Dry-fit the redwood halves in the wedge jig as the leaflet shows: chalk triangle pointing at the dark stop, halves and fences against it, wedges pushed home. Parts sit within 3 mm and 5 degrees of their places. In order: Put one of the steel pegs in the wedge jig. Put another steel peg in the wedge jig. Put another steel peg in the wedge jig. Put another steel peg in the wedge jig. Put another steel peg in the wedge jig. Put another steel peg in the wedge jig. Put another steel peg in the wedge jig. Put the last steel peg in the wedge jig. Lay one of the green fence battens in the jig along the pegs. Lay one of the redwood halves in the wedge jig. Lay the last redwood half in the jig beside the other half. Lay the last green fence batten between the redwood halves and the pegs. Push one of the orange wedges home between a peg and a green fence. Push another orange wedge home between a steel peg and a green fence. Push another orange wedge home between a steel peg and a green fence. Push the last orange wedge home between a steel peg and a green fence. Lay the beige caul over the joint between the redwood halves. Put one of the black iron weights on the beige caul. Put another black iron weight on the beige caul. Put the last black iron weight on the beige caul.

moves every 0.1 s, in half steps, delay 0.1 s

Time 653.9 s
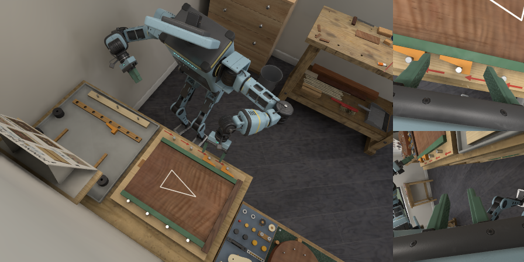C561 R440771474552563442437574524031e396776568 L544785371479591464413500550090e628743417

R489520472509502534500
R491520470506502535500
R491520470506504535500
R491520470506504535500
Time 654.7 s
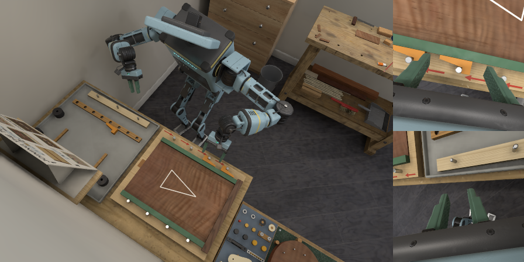C561 R435780459507585448409526532031e394771544 L544785371479591464413500550090e628743417

R493518470502502534500
R493518470502502534500
R494516472502502530500
R496508483501502517500
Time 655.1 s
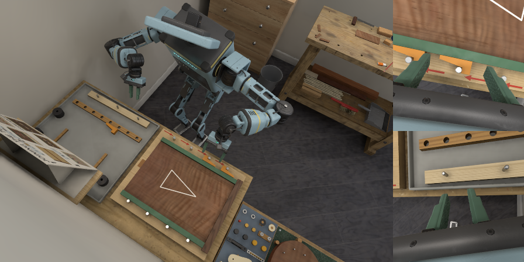C561 R434784453487585450406505534031e396770533 L544785371479591464413500550090e628743417

R499502494498500506500
R499500502499500502500
R499500502
hold
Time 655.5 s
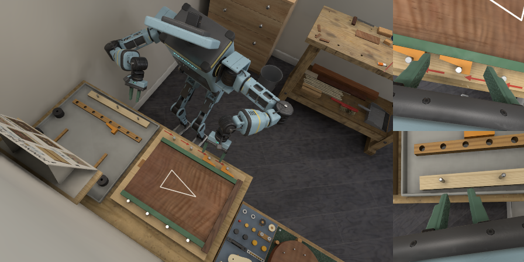C561 R434784452482584450406500534031e396770532 L544785371479591464413500550090e628743417

B501499506
B502498517
R500500500 B503497529
B504495540
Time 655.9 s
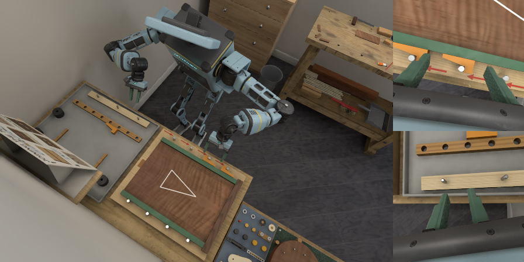C561 R436784448484584449404500530031e395770526 L551785372481591463411500546090e632743422

B505494550
B506493558
B507492565
B508492571
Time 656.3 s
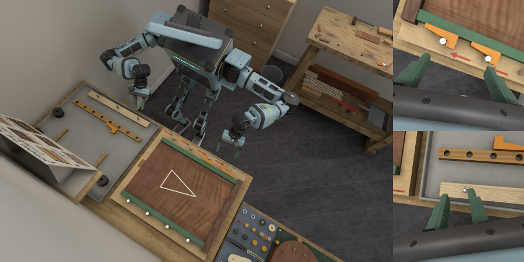C561 R446784435492584447401500515031e394769502 L570785376486591460405500532090e645743441

B508491575
B508491576
B508491575
B508492573
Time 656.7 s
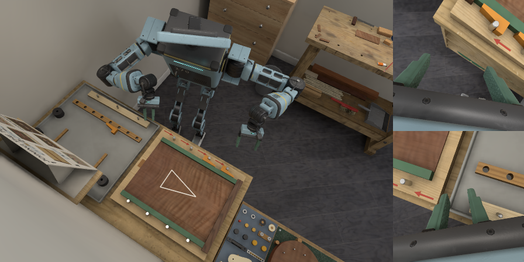C561 R464784417504584447400500492031e398769471 L598785389496591458400500510090e657743469

B508492569
B507493563
B506493555
B505494546
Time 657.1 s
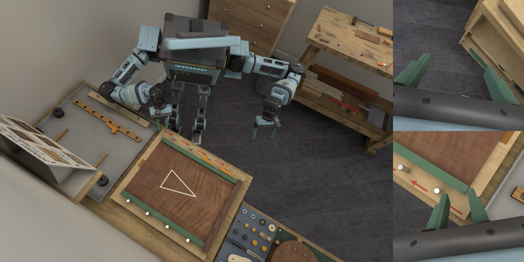C561 R483784406515585449404500472031e407769446 L621785405504591458401500489090e661743495

B504496536
B502497525
B501499513
hold
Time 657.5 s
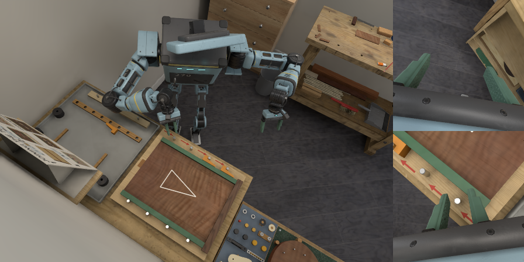C561 R493784401520584450407500462031e412769436 L630785415508591459402500479090e661743506

hold
hold
hold
hold
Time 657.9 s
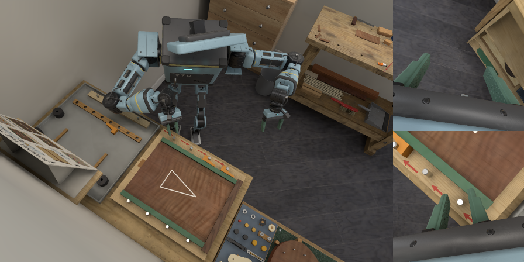C561 R493784401520584450407500462031e412769436 L630785415508591459402500479090e662743505

R467502496503508499540
R433504490507518500540
R403506488510526499540
R387510487512532500540
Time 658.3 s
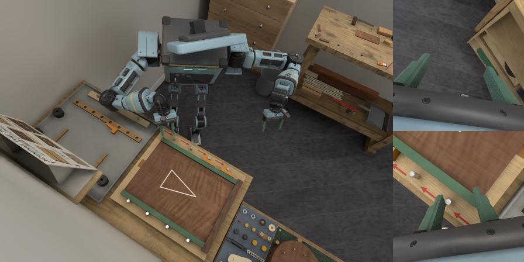C561 R480785400515587452403502474062e403769442 L630785415508591459402500479090e662743505

R380510487512534500533
R379510492513534499500
R380512502513534499500
R381514512512534500500
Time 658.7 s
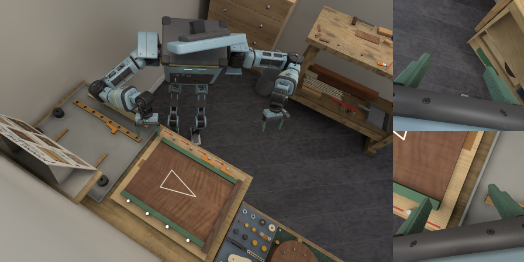C561 R454788398504591458400504500095e388765455 L630785415508591459402500479090e661743505

R381514524512532500500
R384516533512532500500
R388518542512532500500
R389520548513532499500
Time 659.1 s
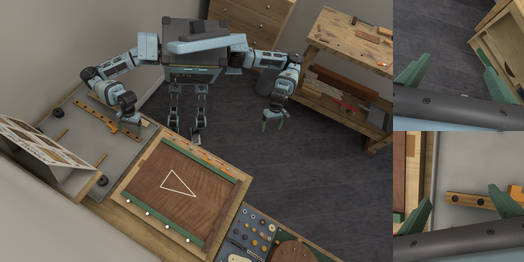C561 R428791405495594467403503525095e376758474 L630785415508591459402500479090e662743505

R393520553513532499500
R397518553512530500500
R415514543509524501500
R437510531507518500500
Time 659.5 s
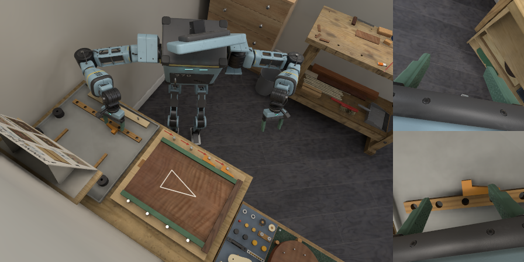C561 R406795416489597477411501546095e369745493 L630785415508591459402500479090e661743505

R468506517503510499500
R490504505
hold
R500500500
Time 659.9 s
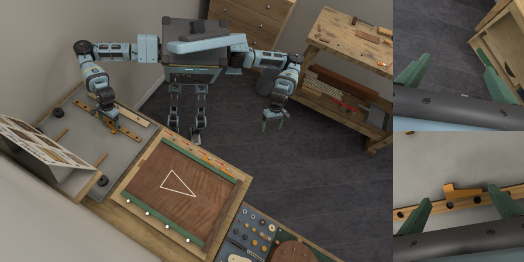C561 R402796418488597478413501550095e369741497 L630785415508591459402500479090e661743505

R500504500
R498528503502502501500
R493554507
R494562506
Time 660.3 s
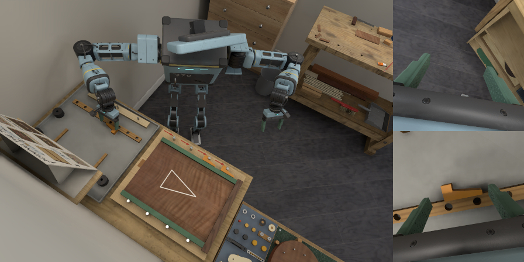C561 R401802419488597479413500550095e369742497 L630785415508591459402500479090e662743505

R498554503
R502534501
R500516500500500500460
R500504500500500500460
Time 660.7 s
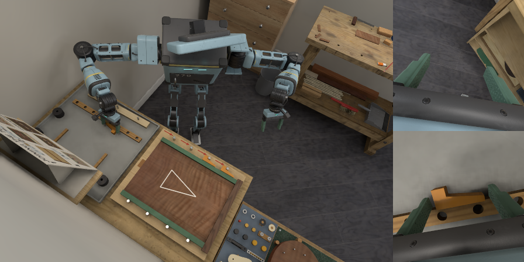C561 R401810419488597479414500550087e369743496 L630785415508591459402500479090e661743505

R500502500500500500460
R500500500500500500490
R500496500500500500490
R500470500500500500490
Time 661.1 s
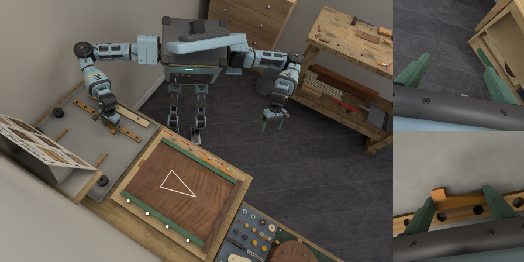C561 R401810419488597480414500550079e369743496 L630785415508591459402500479090e662743505

R503442499498502499500
R517436496499514497500
R533444493502528494500
R557466484504544490500
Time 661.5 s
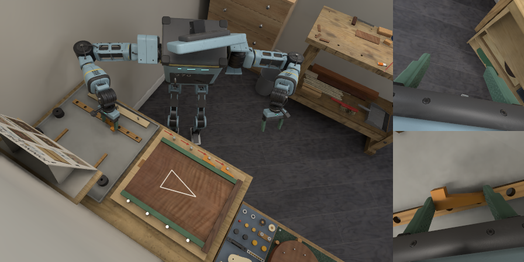C561 R405798419488597481420502559079e369744494 L630785415508591459402500479090e662743505

R575486479504558486500e519564417
R582496479504566486500e528564411
R582496479504566486500
R585498478505566484500
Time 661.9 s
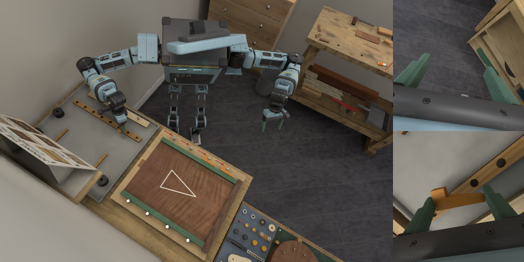C561 R422796414491599489456506589079e375758475 L630785415509591459402500479090e661743505

R585496478502568485500e541528424
R585496478503568488500e538500429
R585498478503568488500e539488432
R585500478505568489500e541490436
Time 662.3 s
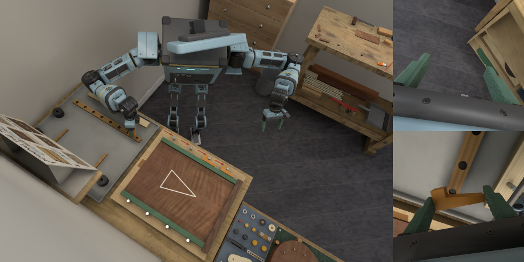C561 R441795409497600495506506600079e384760459 L630785415509591459402500479090e661742505

R583498477505568489500e544488438
R584498476505568492500e549486439
R585500478506568494500e555490440
R585500478508568495500e558484442
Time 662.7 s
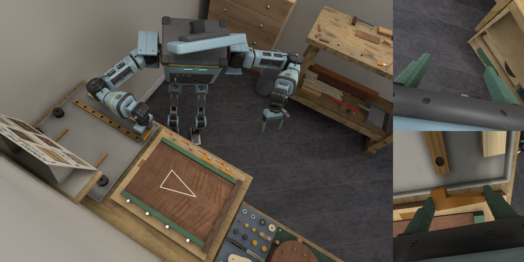C561 R459795404501600500555500584079e395758445 L630785415509591459402500479090e661742505

R582500479509568496500e560488446
R582500479510568499500e568496449
R584502480512568500500e569486451
R585502478513568501500e571484455
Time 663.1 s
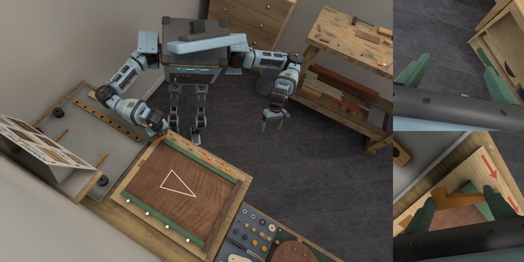C561 R478795400504600507589494545079e410755433 L630785415509591459402500479090e661742505

R582502479512568503500e575494460
R582502479512568503500
R582504479514566504500
R584504480514566504500
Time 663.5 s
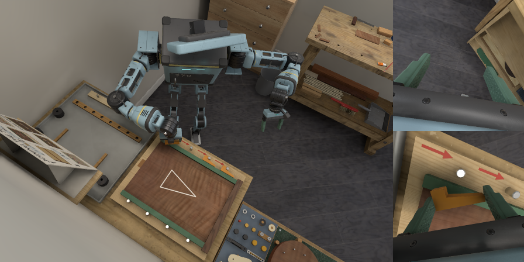C561 R496796395506599515600495495079e427755426 L630785415509591459402500479090e661743505

R582504479512566503500
R571502481511558502500
R556502486511544502500
R530502493506524502500
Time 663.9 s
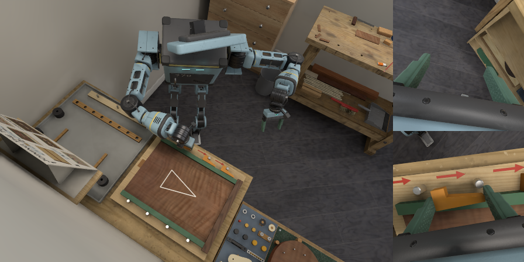C561 R512796391511597521588500453079e442755422 L630785415509591459402500479090e661743505

R508500498500508500500
hold
hold
R500520500
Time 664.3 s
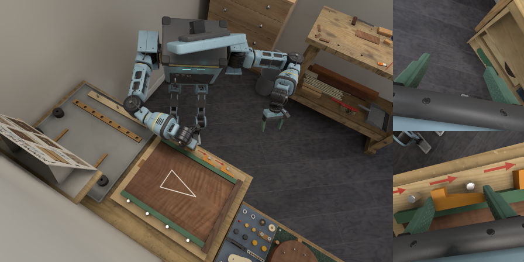C561 R513796391512597521587500450079e443755422 L630785415508591459402500479090e661743505

R501538498501500498500e499512502
R501542498
R501536498
R510524492
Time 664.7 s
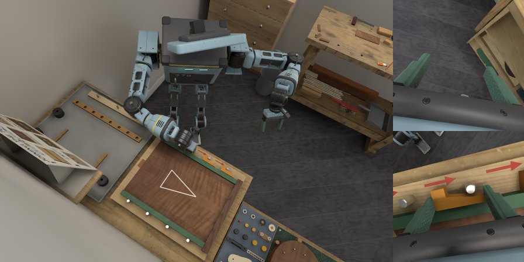C561 R513805390513597521587499450079e443759423 L630785415509591459402500479090e662743505

R522506483
R525502483
R520502487
R516502489500500500500
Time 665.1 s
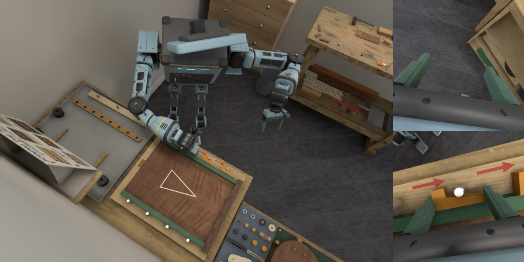C561 R518805387513597521587500450079e449758422 L630785415508591459402500479090e661742505

R516502489
R518502490
R518502490
R513502494
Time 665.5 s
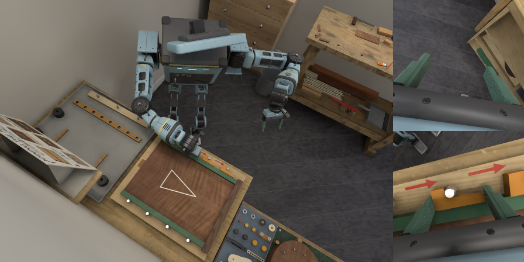C561 R520805386512597522587501450079e454757422 L630785415509591459402500479090e661742505

hold
hold
R507502497
R502502501499500497511
hold
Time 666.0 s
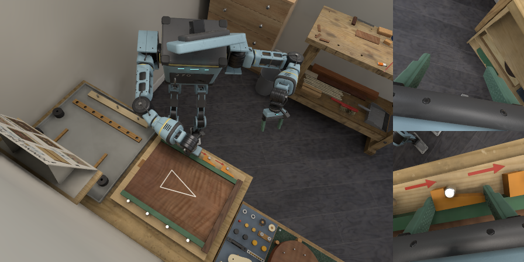C561 R520805386512597522587501450079e453757422 L630785415509591459402500479090e662743505

hold
hold
R497494501
R498476499
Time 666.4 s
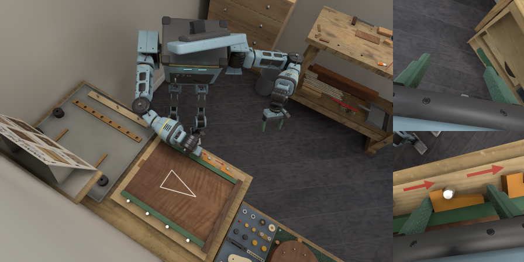C561 R520805386513597522587500450090e453758422 L630785415508591459402500479090e662743505

R502456501
R511448519
R522450540
R533464556e498486499
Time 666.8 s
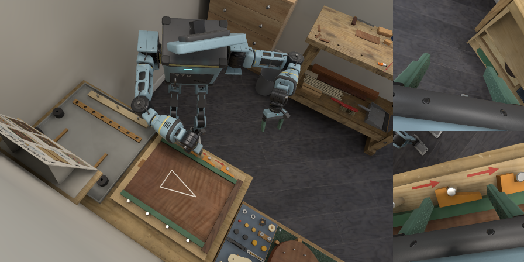C561 R523795390513597521587499450090e453754422 L630785415508591459402500479090e662742505

R537480564
R533488556
R525492542
R514494523
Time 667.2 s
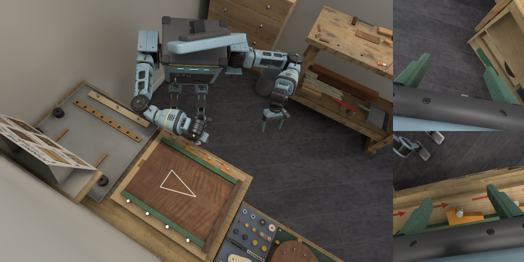C561 R529791401513597521587499450090e453753422 L630785415508591459402500479090e661742505

R505498508
hold
hold
hold
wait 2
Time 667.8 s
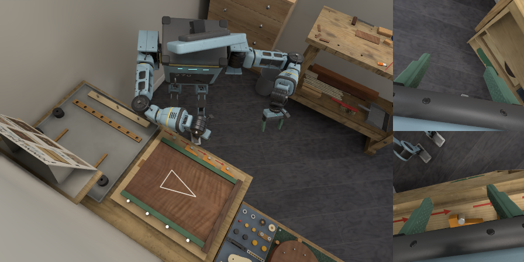C561 R530791403513597522587499450090e454753422 L630785415508591459402500479090e661742505

R502502501
hold
R500500500
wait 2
B493496506
B482488518
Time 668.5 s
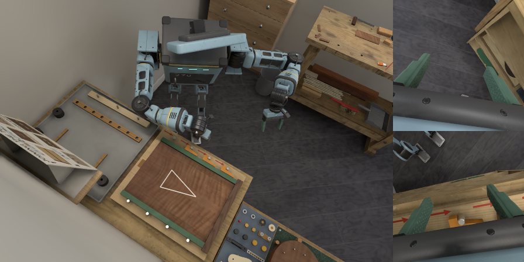C561 R530791403513597522587500450090e454753422 L630785415508591459402500479090e661742507

B470479530
B460473538
B455469543
B454468544
